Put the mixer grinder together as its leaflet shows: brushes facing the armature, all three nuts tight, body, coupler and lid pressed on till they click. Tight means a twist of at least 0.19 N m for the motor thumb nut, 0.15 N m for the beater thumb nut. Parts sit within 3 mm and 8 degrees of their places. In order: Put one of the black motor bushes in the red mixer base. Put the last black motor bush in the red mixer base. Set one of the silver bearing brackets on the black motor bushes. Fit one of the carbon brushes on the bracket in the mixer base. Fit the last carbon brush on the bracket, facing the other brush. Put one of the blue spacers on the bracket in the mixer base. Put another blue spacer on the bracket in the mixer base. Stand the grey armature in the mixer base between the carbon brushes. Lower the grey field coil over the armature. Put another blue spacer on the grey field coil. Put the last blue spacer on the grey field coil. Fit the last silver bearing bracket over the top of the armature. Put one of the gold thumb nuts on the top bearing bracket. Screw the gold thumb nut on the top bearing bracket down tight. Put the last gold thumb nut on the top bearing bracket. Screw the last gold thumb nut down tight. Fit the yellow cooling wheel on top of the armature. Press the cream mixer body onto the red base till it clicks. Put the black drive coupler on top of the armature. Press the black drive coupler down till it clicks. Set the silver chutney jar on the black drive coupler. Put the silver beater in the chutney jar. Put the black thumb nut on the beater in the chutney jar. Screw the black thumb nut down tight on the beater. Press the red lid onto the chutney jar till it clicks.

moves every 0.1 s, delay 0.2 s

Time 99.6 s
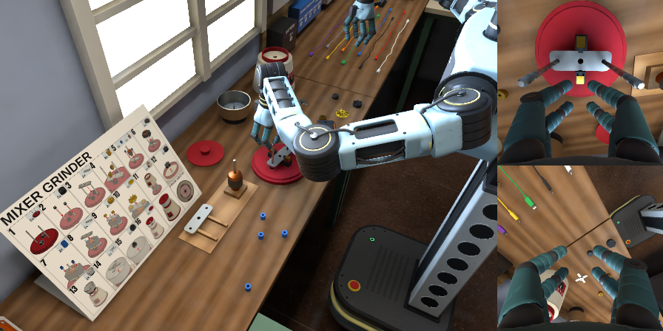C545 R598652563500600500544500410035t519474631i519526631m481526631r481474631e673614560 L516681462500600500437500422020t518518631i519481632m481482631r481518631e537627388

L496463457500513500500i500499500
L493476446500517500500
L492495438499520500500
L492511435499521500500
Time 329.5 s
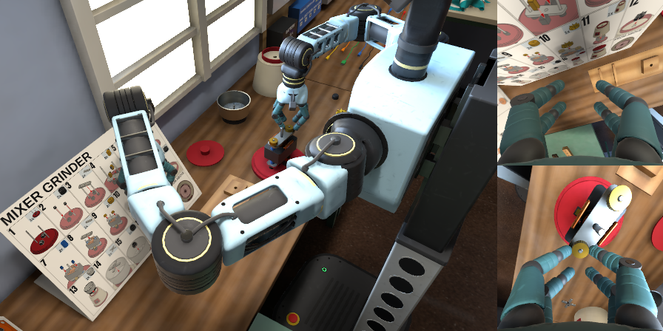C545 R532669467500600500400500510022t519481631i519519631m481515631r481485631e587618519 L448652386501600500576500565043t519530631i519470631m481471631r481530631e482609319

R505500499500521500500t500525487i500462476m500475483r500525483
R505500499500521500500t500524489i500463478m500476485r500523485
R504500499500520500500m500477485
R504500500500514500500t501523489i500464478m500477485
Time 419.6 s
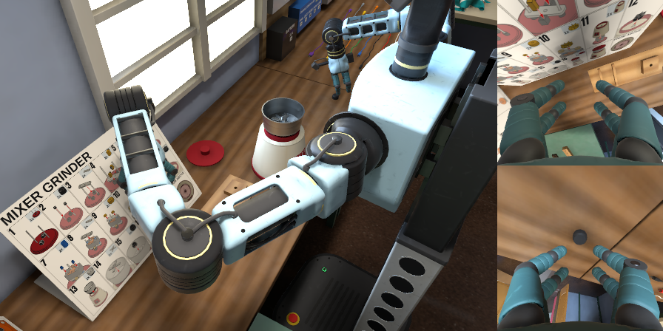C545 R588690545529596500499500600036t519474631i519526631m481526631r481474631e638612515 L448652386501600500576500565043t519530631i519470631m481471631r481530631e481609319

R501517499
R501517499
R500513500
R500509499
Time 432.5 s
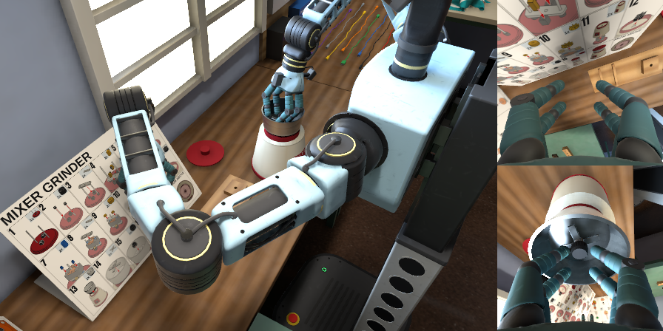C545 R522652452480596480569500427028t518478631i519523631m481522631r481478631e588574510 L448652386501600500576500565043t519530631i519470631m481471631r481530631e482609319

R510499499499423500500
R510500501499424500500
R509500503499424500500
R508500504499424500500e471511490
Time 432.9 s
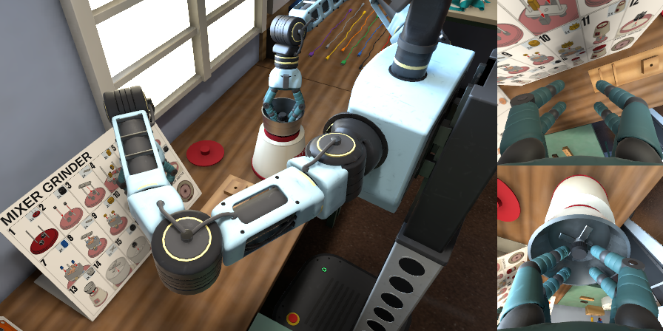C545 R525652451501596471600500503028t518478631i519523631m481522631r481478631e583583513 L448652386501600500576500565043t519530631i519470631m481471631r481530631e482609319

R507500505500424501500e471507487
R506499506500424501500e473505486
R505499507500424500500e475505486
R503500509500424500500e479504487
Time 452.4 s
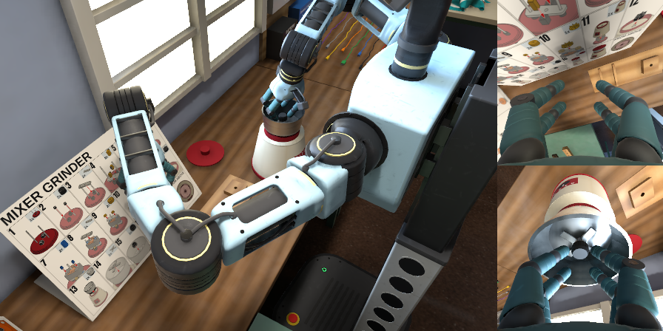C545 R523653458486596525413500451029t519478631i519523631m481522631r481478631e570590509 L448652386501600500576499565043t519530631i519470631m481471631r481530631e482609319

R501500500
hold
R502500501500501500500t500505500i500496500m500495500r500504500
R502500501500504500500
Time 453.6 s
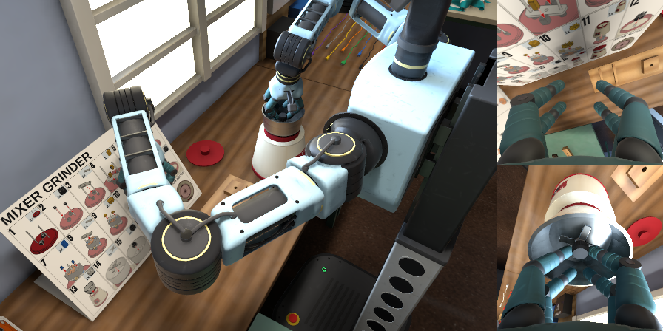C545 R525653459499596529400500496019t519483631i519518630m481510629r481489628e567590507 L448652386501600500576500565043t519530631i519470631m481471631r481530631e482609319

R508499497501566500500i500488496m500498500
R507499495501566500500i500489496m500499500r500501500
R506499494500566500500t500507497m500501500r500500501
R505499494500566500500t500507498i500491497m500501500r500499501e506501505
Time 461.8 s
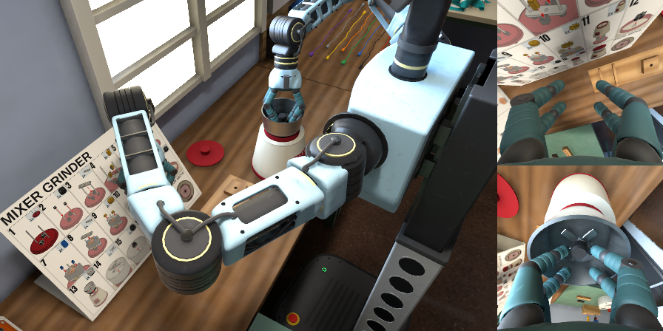C545 R525653451499595470600500496028t519478631i519523631m481522631r481478631e584585514 L448652386501600500576500565043t519530631i519470631m481471631r481530631e482609319

Rt500500499i500498500m500495500r500505500
R502500500t500512496i500482493m500484494r500516494
Rt500523489i500467481m500470483r500530483
Rt500529485i500459473m500465476r500535475
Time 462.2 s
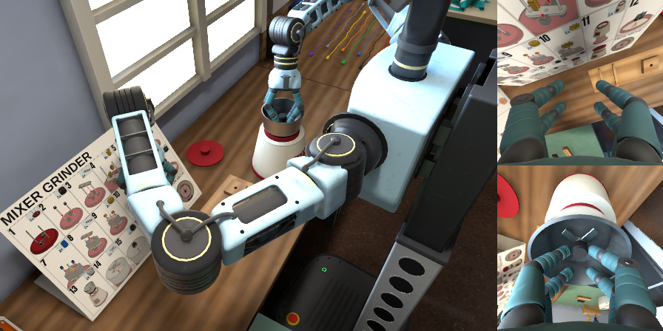C545 R525653451499596470600500496022t519481632i519519632m481517631r481483631e584585514 L448652386501600500576500565043t519530631i519470631m481471631r481530631e482609319

R502499500t500526486i500463476m500476483r500524483
Rt500524489i500466480m500480487r500520487
Rt499518493i500473486m500487493r500513493
Ri500472486
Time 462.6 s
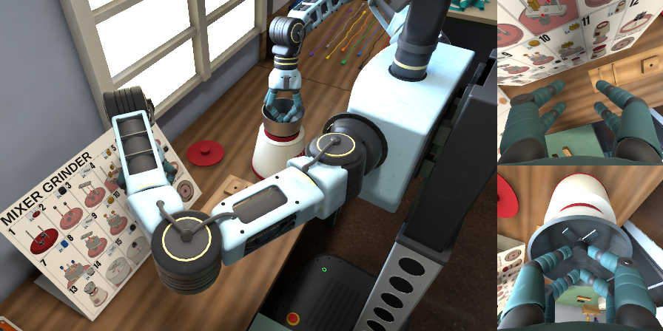C545 R525653451499595470600500496017t519483630i519517631m481505626r481495626e584585514 L448652386501600500576500565043t519530631i519470631m481471631r481530631e482609319

Rm500486492r500514492
Rr500515492
hold
hold
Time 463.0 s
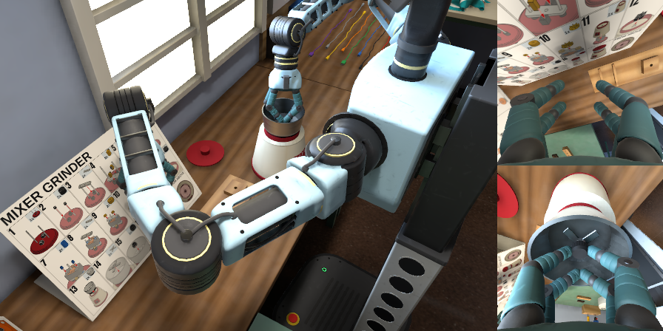C545 R525653450499595470600500496018t518483630i519517631m481506627r481495627e584585514 L448652386501600500576500565043t519530631i519470631m481471631r481530631e482609319

Rt500519492i500471485m500485492r500515491
hold
Rt500520492i500470484m500484491r500516491
R502498500
Rm500483490r500517490
Ri500469483
R501499501
R501501501
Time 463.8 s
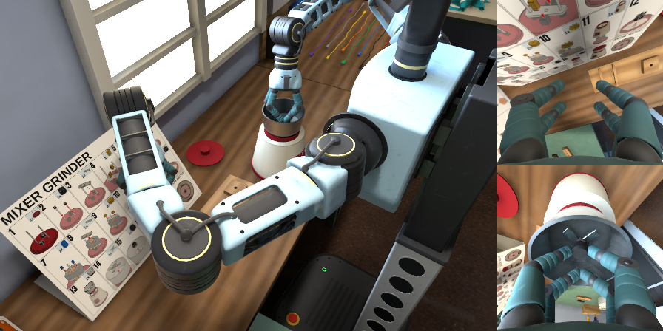C545 R525653450499595470600500496017t519483630i519517631m481505627r481495627e584585514 L448652386501600500576500565043t519530631i519470631m481471631r481530631e482609319

R501503501
R501504500
R501505500500504500500
R500505500500511500500
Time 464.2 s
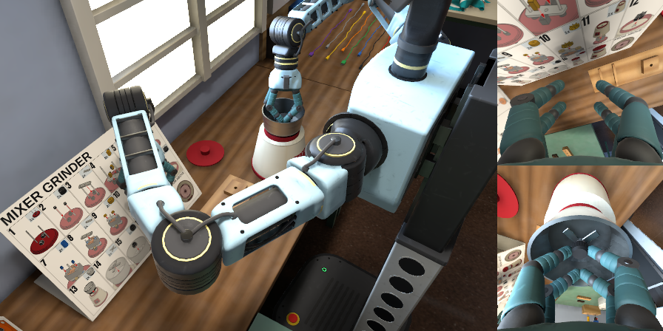C545 R525653451499595470600500496017t519483630i519517631m481505627r481495627e584585514 L448652386501600500576500565043t519530631i519470631m481471631r481530631e482609319

R499505501500517500500
R499504501500522500500
R499504501500523500500
R498503501499524500500
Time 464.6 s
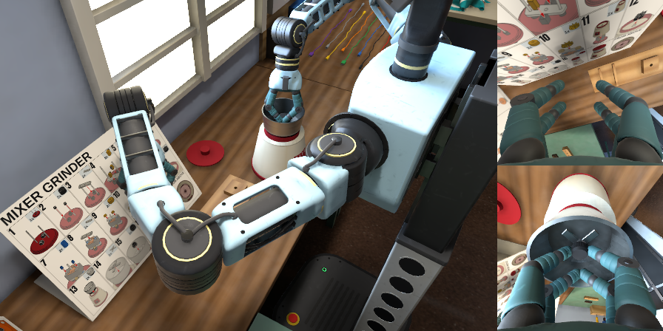C545 R524653451495596471599500485017t518483630i519517631m481505627r481495627e584584514 L448652386501600500576500565043t519530631i519470631m481471631r481530631e482609319

R498504501499524500500
R498504501499525500500
R499504501499525500500
R498503501500525500500
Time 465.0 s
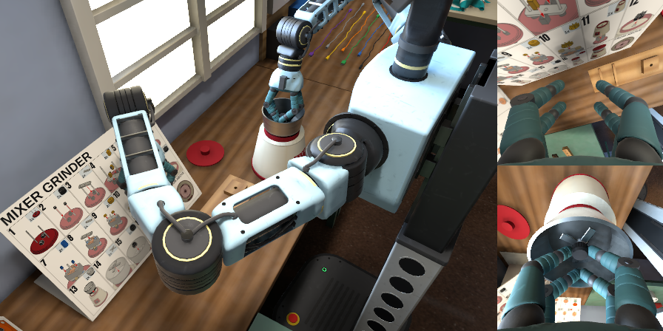C545 R523653451488596473592500460018t518483630i519517631m481505627r481495627e586582514 L448652386501600500576500565043t519530631i519470631m481471631r481530631e481609319

R498503501500524500500t501521491i499469483r500518489
R497503501500524500500
R498503501499524500500i499469484m500482490
R498503502499525500500i499469483
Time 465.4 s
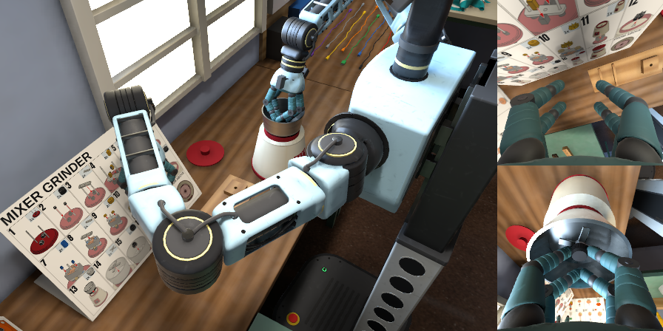C545 R523654452482596478578500437017t518483630i519516630m481505627r481495627e587579513 L448652386501600500576500565043t519530631i519470631m481471631r481530631e481609319

R499503503499525500500i499469484m500483490
R499504503500525500500i499469484r500517490
R499504503500524501500t500520492i499470484
R500504503500524500500i498470484
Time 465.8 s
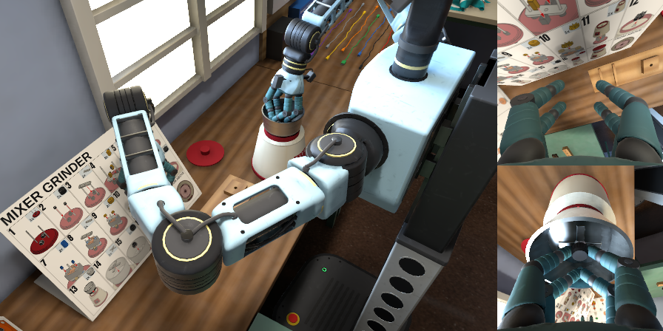C545 R522654452477596483559500419016t518483630i519516630m481505627r481495627e587576511 L448652386501600500576500565043t519530631i519470631m481471631r481530631e481609319

R500503502500521500500i498470484
R500503502t501519492i498470485m500484491r500516491
Ri498471485
Ri498471485
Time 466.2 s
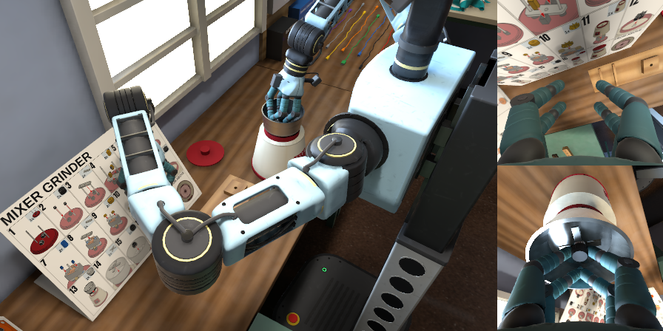C545 R521654453473596489538500407016t517483630i519516630m481505627r481495627e587573509 L448652386501600500576500565043t519530631i519470631m481471631r481530631e481609319

Ri498471485
Ri498471485
R501500500500500500500i498471485m500485491
R501499501i497471485
R501499501499501501500t501514494i498478490m500488493r500512493
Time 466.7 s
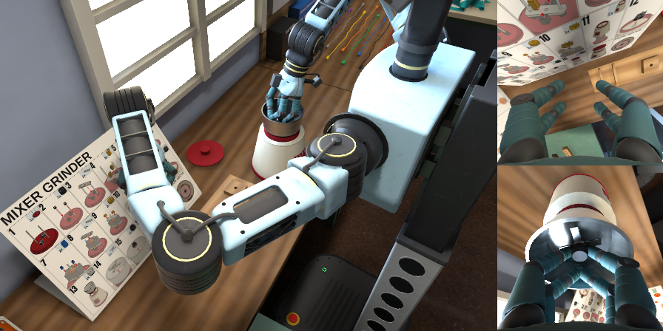C545 R521654453473596490535500406016t517483630i519516630m481505627r481495627e586572508 L448652386501600500576500565043t519530631i519470631m481471631r481530631e481609319

Rt500505498i499492497m500496498r500504498
Rt500499500i500501500m500501500r500499500
Rt500497500i500503500m500503500r500497500
Rt500496500i500504500m500504500r500496500
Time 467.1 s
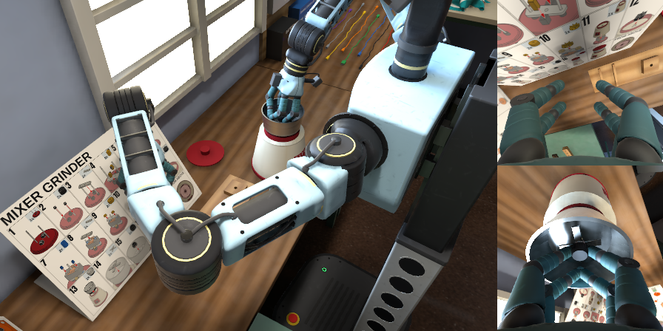C545 R521654453473596490534500406018t518483630i519517630m481506627r481494627e587572509 L448652386501600500576500565043t519530631i519470631m481471631r481530631e481609319

hold
Rt500499500
Rm500508502r500492502
Rt501500500m500509503r500491503
Rm500510503r500490503
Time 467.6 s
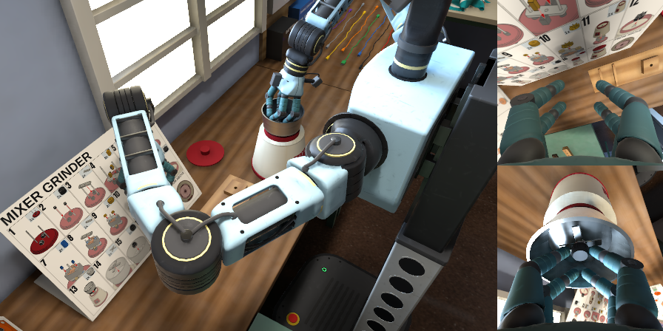C545 R521654453473596489534499406026t518479630i519521631m481510627r481490627e587572509 L448652386501600500576500565043t519530631i519470631m481471631r481530631e482609319

Rr500493502
Rt500499500m500504501
Rt500499501m500503501r500497501
hold
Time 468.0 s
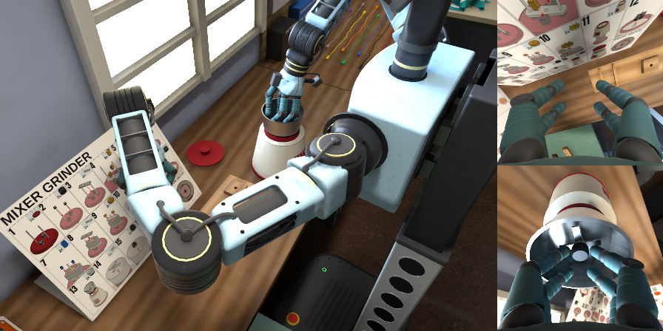C545 R521654453472596489534499406026t519479630i519521631m481519630r481481630e587572509 L448652386501600500576500565043t519530631i519470631m481471631r481530631e482609319

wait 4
R501501500
hold
hold
hold
R502496500501500500500 L502497501
R502491500 L502494503
R502482501 L504491511500502501500
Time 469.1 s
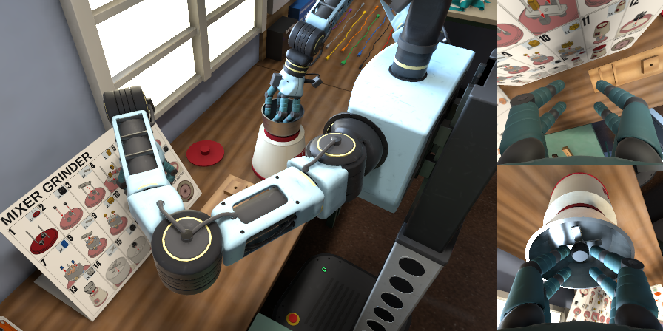C545 R521654453472596490534499406027t519478631i519521631m481522631r481478631e587572509 L448652386501600500576500565043t519530631i519470631m481471631r481530631e482609319

R503474503 L507488520500503501500
R505468512500500499500 L511488535500506500500
R509469522501500498500 L514488547500508500500
R514475538501500496500 L516490558500509500500
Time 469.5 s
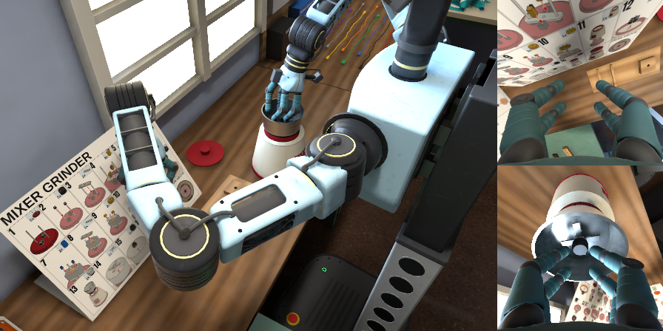C545 R521650454472596490534500406027t519478631i519521631m481522631r481478631e589571509 L448650388500600500577500564043t519530631i519470631m481471631r481530631e480609321

R520485550502500495500 L518492564500510500500
R526494559502500494500 L519493567500511501500
R531501564502500493500e548524515 L520494568501511501500
R536506565503500493500 L520495568501511501500
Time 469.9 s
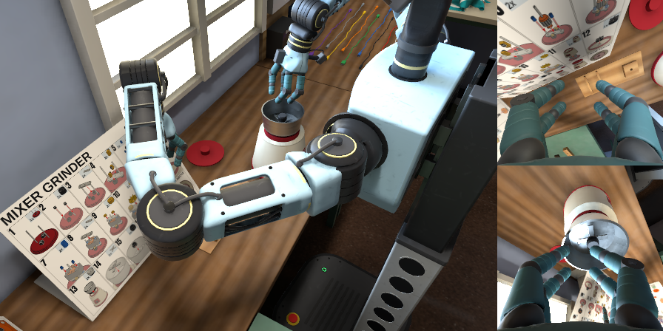C545 R524641463475597491534500406027t519478631i519521631m481522631r481478631e599573512 L452647405501600499582500557043t519530631i519470631m481471631r481530631e473609334

R540510563503500493500 L520499567501511500500
R543512561504500492500 L519507563501510500500
R546513559504500492500 L517517559501510500500
R547514558504500492500 L515530553501508501500
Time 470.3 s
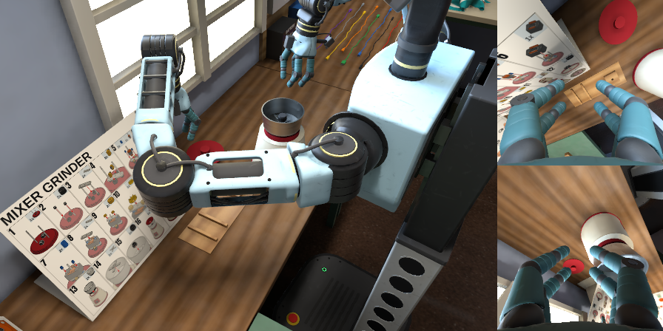C545 R535642483482598493534500406027t519478631i519521631m481522631r481478631e615582517 L458646426500600499589500546043t519530631i519470631m481471631r481530631e469609353

R548514557504500492500 L513542547501508501500
R548514557503501492500 L512552541501507501500
R548514556504501492500 L510558537502506501500
R544514552503501492500 L509562534502506501500
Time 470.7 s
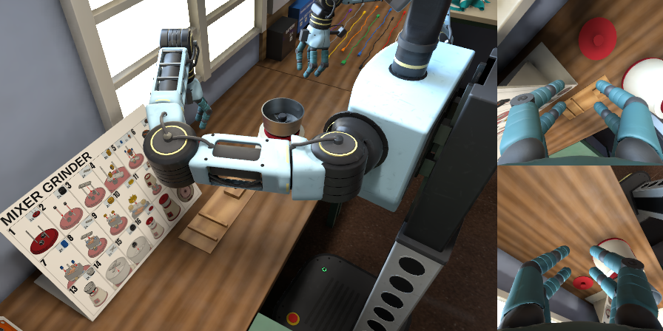C545 R549646502489599496534500406027t519478631i519521631m481522631r481478631e631595517 L463653445501600499593500538043t519530631i519470631m481471631r481530631e470611370

R540512546503500492500 L509563531502505501500
R531509535503500494500 L507558528501505501500
R522506524503500495500 L506551523501504501500
R513504513 L504539517501503501500
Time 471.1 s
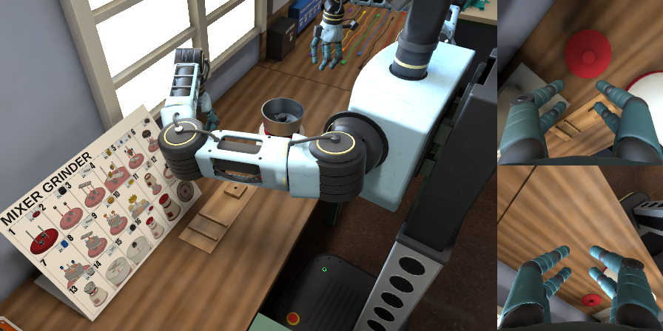C545 R563650520496600498534499406027t519478631i519521631m481522631r481478631e641606514 L466672457500600499595500531043t519530631i519470631m481471631r481530631e473619381

L503527511502502501500
L501515505
hold
L500503499
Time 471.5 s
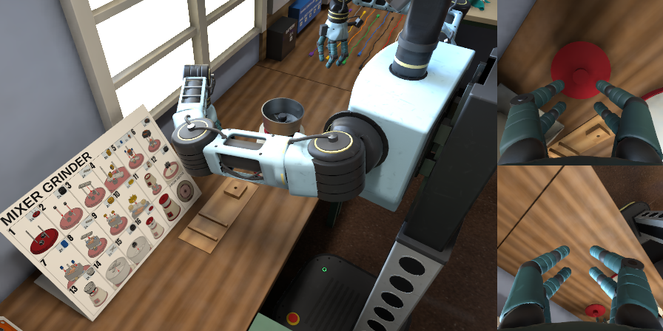C545 R569652526500600500534500406027t519478631i519521631m481522631r481478631e643609512 L468686464500600499596500528043t519530631i519470631m481471631r481530631e478624388

hold
hold
hold
hold
